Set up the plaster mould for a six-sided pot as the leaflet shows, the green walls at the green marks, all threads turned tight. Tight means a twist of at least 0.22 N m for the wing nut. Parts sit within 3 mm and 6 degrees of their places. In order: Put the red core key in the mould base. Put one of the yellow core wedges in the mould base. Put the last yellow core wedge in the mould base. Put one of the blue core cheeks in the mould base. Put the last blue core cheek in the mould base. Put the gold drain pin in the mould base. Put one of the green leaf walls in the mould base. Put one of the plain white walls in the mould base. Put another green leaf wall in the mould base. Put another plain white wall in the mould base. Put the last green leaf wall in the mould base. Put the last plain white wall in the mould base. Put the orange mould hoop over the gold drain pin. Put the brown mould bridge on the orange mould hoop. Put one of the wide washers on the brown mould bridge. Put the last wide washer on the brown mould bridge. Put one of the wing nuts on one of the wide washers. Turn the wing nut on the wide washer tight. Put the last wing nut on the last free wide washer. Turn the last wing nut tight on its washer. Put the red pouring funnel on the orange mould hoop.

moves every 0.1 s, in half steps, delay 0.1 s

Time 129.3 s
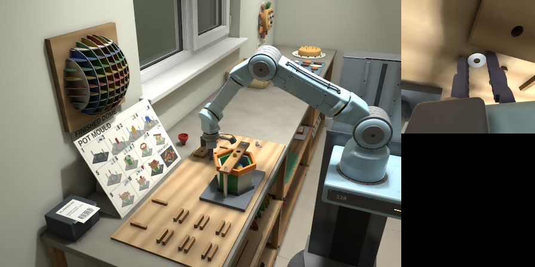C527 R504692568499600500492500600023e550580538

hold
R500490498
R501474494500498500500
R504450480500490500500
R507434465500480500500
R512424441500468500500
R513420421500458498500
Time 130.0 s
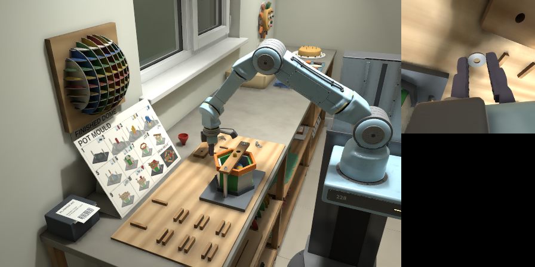C527 R505683564499600500484500599023e554573535

R515420409500452498500
R517422403500450500500
R519430401500448500500
R518438397500444500500
R518454391500442498500
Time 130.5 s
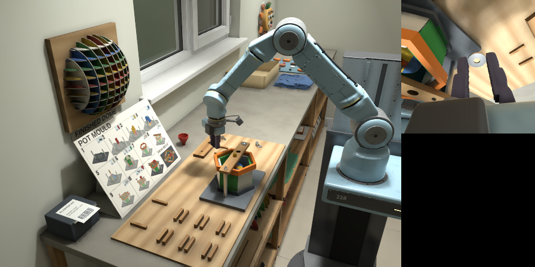C527 R509662539499600501443499582023e566554522

R521466385498440498500
R521480381498438500500
R521490383500438500500
R517500401500448500500
R511508421500460500500
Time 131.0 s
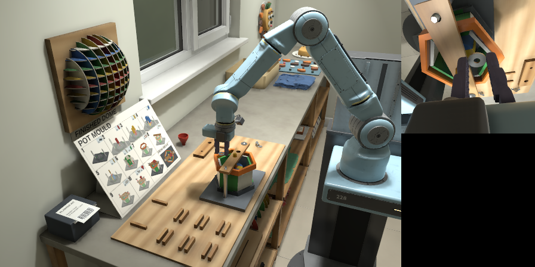C527 R515653508499600500408499538023e575546510

R508512453498474500500
R504512474498486500500
R501508492
hold
hold
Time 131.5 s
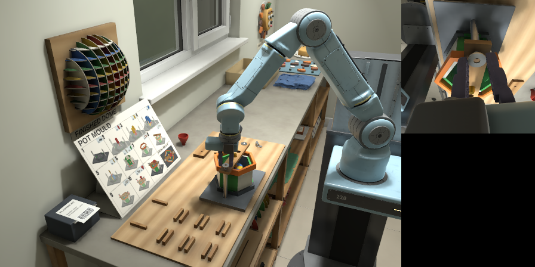C527 R517656496499600500401499517023e574546506

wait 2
R500502500
R500504500
R500510500
R500514502
R500514500
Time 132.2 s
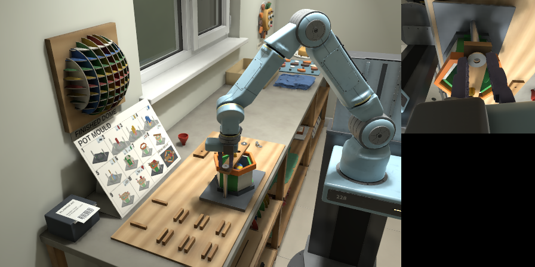C527 R517657496499600500401499517023e573547506

R500510500
hold
hold
R502500500502500498510
R502498500502500498509
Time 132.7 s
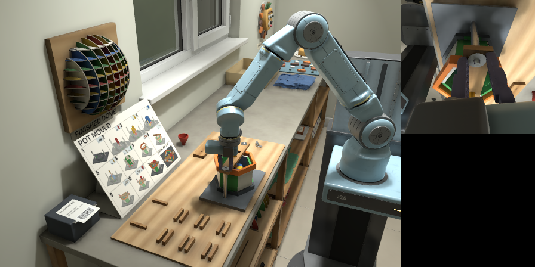C527 R517659496499600500401499517023e572548506

R502490500500500500500
R501480506
R502472522502500500500
R502470542506500499500
R503476571510500497500
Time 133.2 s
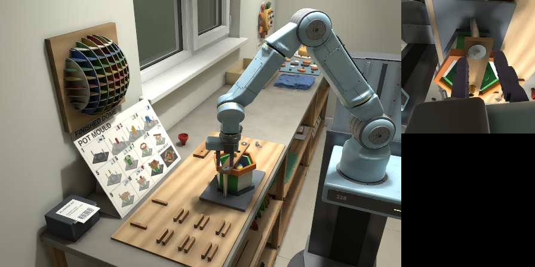C527 R518655498500600501401499517032e575546507

R505486595512498497500
R508500611512498497500
R507508619514498497500
R507510621516500498500
R507510623516500498500
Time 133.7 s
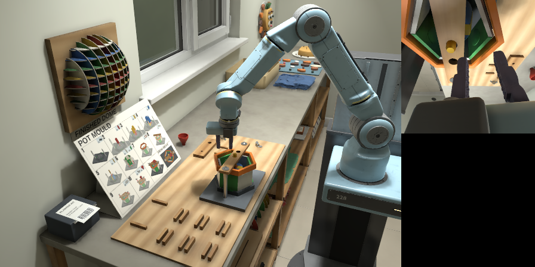C527 R519652524502599512401500516032e576545514

R509514623516498498500
R507520619516498500518
R507530617516498500500
R505540613514498497500
R505548613514500497500
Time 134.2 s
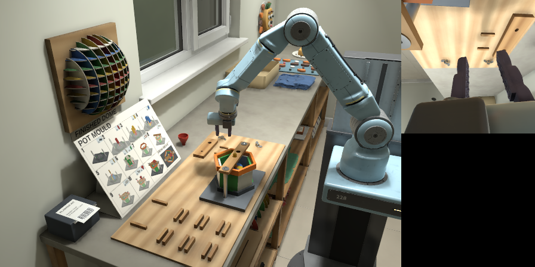C527 R520657557503596527401499515040e572549523

R508554611516500498500
R508554607516498500500
R506556607514498499500
R504556607514500499500
R506554605514500499500
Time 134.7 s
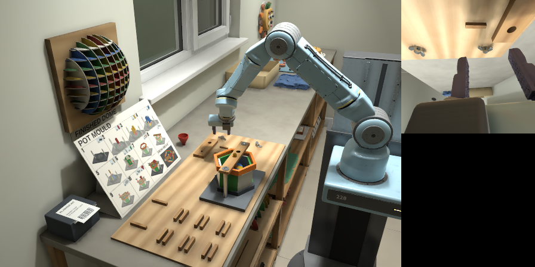C527 R522672587505592539401499514050e561563534

R505548595512498499500
R504540581510498499500
R503528557508500499500
R499518532506500501500
R499506514
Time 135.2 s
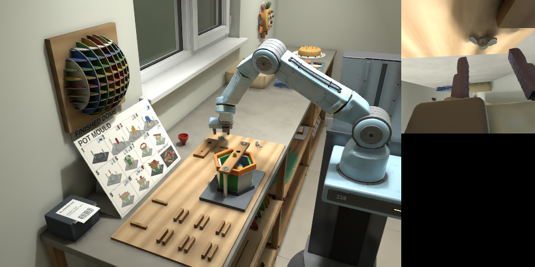C527 R523684611506587548401500513050e555577545

R500502504
hold
hold
R500506500
R502516500500498500500
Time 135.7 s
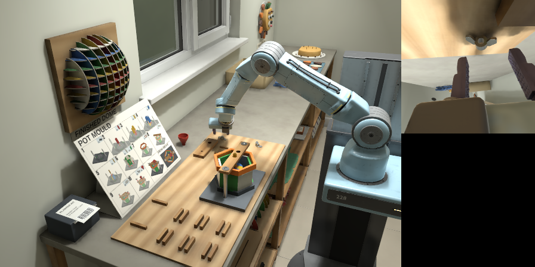C527 R523685612506587550401499513050e554579545

R500526500
R498532498
R496526500
R496516500
hold
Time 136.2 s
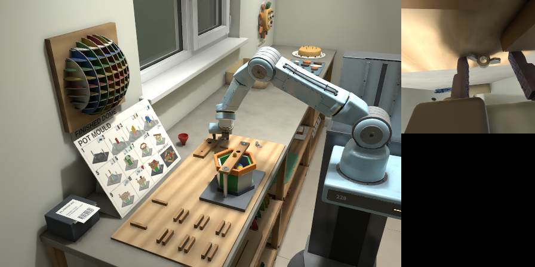C527 R523691612505587550401499512050e551584546

hold
R498504500500500500484
hold
hold
hold
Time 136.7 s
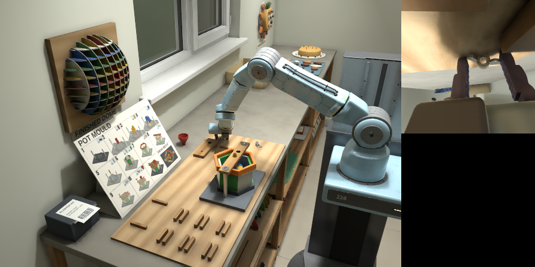C527 R522691612505586550401499512038e551584546

R500504500500500500493
hold
hold
hold
R502494498494502501500
R506482497486506503500
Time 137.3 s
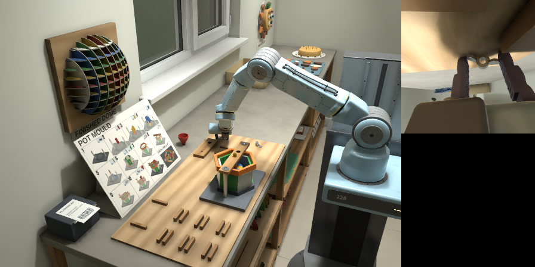C527 R522691612505586550401499512037e551584546

R517470492469514507500e558458562
R526468484453524512500e584456588
R532478481436530518500e595470601
R534492479428534523500e589492599
R530504477427536531500e580510592
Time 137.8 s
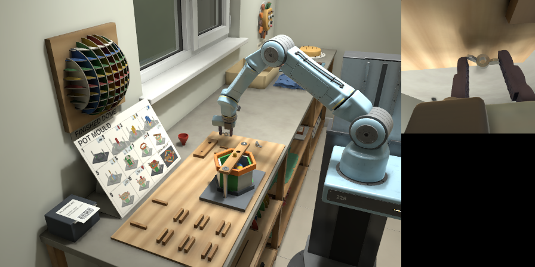C527 R528685610504598518404498529037e567575563

R528514477428536535500e582526594
R526518480437532534500
R521518486449526531500
R513514489464520525500
R509510495479512514500
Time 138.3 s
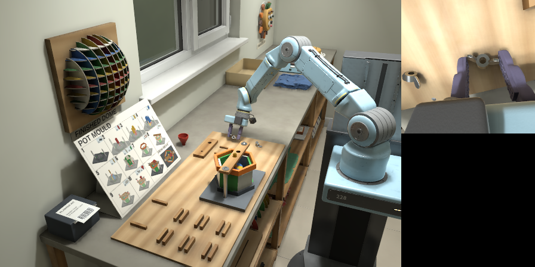C527 R535689605473589463417499556037e589582587

hold
R500502498498502502500
hold
hold
hold
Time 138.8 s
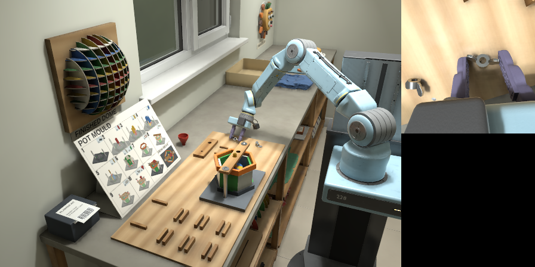C527 R536690604465583456421499561037e594585591

R500502500500500500513
hold
R502500500
R502496498
R502486498500498498500
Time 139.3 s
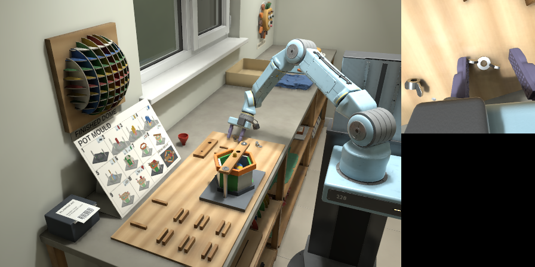C527 R536690604465583456421499561050e594585591

R500474500
R500464502506490497500
R502460502513478493500
R502468504525460488500
R503482510536446483478
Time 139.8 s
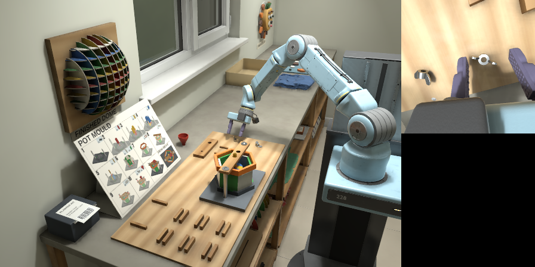C527 R537683604472586458416499554050e593579587

R499496514544434484500
R499508516547430488500
R499514516545436494500
R497514512538448498500
R497514508526466498500
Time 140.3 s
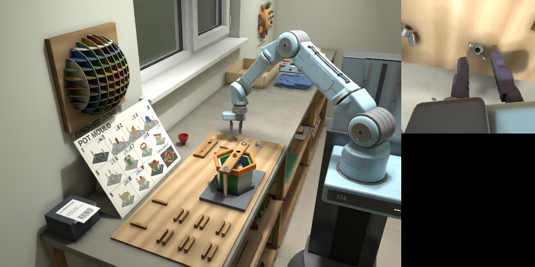C527 R537682607498599487400498499028e581574576

R497510506514480499500
R500506502506490501500
hold
R500500500
hold
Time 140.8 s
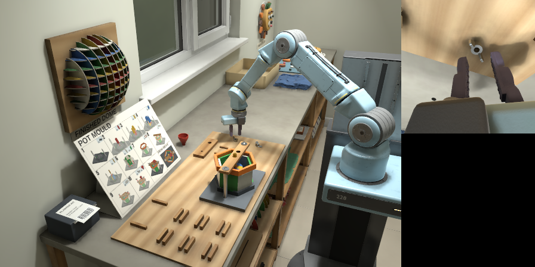C527 R536684609500600500402500480028e578573573

hold
hold
R500502500500504500500
R498508500500506500500
R496516498500508500500
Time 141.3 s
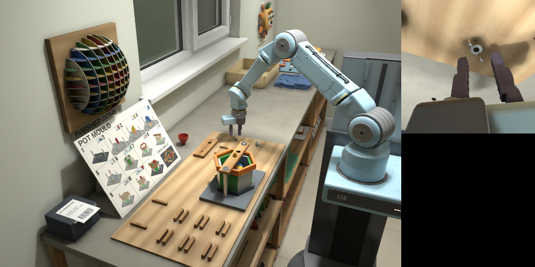C527 R536685609500600500402500482028e578573573

R496524498500508500500
R498526498
R496524500
R496516500
R498510500
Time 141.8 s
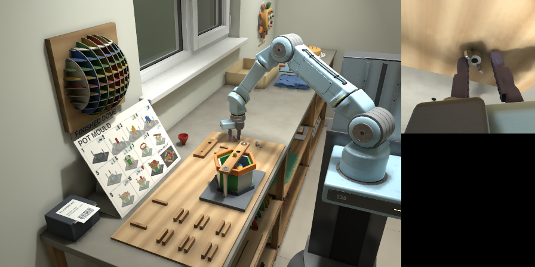C527 R535691608500600500401500486028e576577574

hold
hold
R500500500500500500472
hold
hold
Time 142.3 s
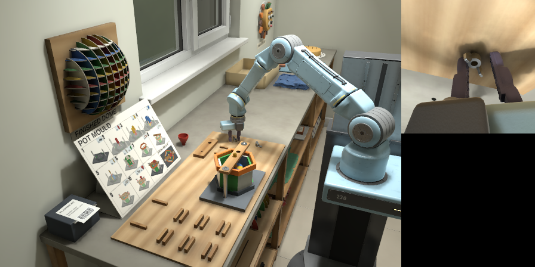C527 R535691608500600500401500486024e575578574

hold
hold
hold
hold
hold
R499490492500498500500
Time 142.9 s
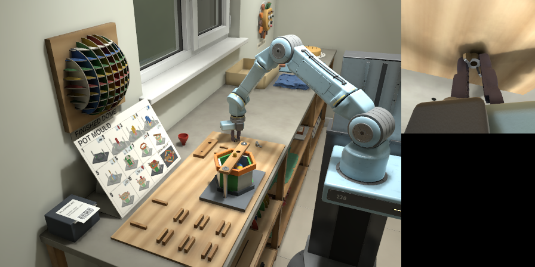C527 R535691608500600500401500486015e575578574

R500478480500494500500
R500460460500488500500
R499446442500480500500
R499432422500474500500
R499424405500468500500
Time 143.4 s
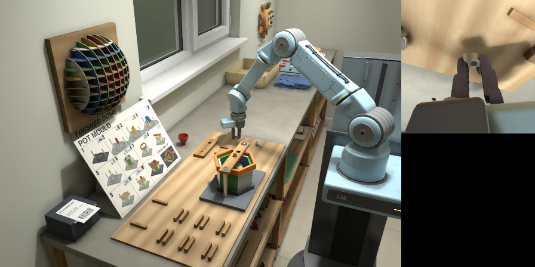C527 R535684600499600500403499477015e577570569

R499422400500468500500
R499422400500466498500
R501424400498466498500
R499430400498466500500
R500440396500466500500
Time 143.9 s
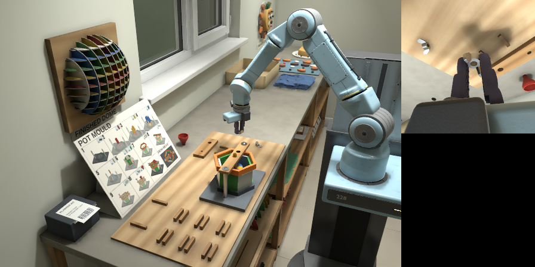C527 R535663574499600501414500449015e585550551

R500458394500466498500
R499480400498466498500
R500498412498470500500
R500506438500480500500
R500506462500488500500
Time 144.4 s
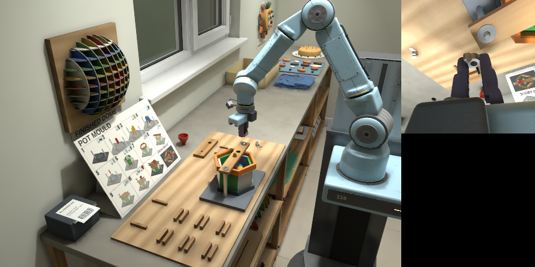C527 R536654547500600500434500425015e589541537

R500504482
hold
hold
hold
hold
R498504502
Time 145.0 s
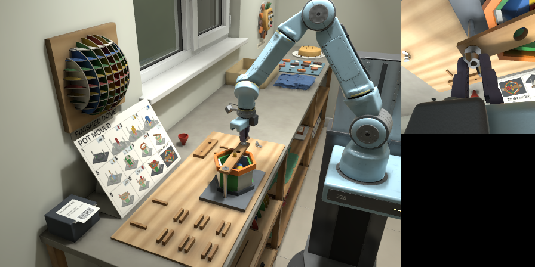C527 R536654541500600500438500421015e589541535

R498508502500500498500
R500510502
R500510500
hold
hold
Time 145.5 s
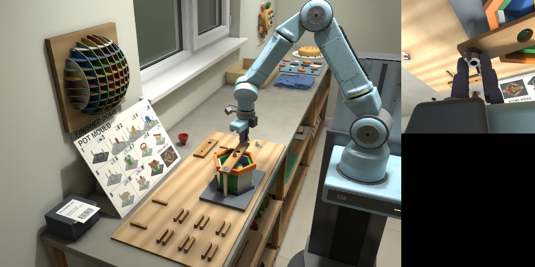C527 R535656542500600500438500421015e587542536

R500502500500500500511
hold
hold
hold
hold
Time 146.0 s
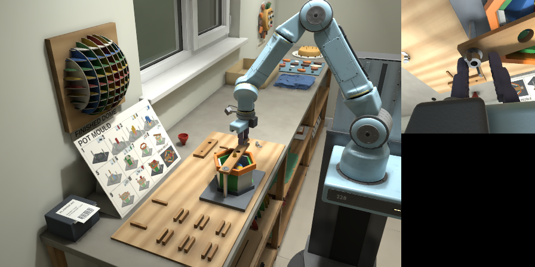C527 R535656542500600500438501421026e587542536

R500500500
R502498502
R502486502
R500474500
R497462494500506500500
R491458487500514500520
R484474478500526500500
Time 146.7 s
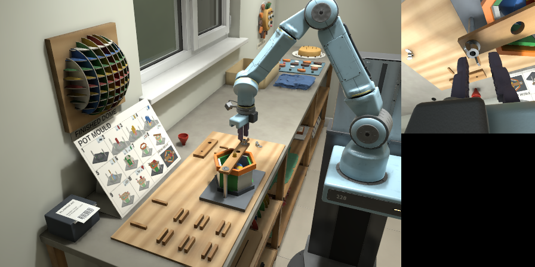C527 R535650541500600500436500423026e590540534

R478498474500534500500
R480522474500532500500
R484534478500526502500
R491528489500514502500
R498516496500504500500
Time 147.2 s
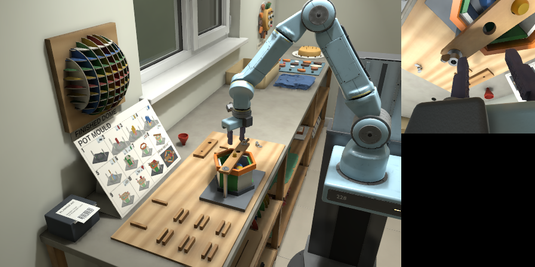C527 R530653535500600500418500443046e586541530

hold
R500502500
hold
hold
R490498517500508500500
